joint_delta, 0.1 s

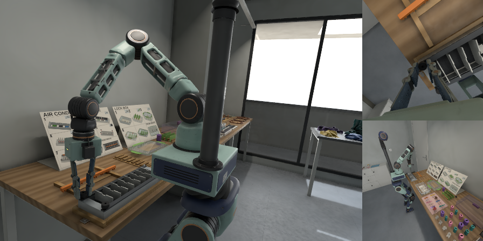R joints 6 49 58 128 -67 44 -64, 301 259 836, 0 1 -100, -29 -96 -1, 24. Torso joints 358. Base. Camera -252 676 1211, 44 -88 -17, -89 -46 8

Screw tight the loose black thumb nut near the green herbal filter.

R467466453501537456765476 T501 B500500500
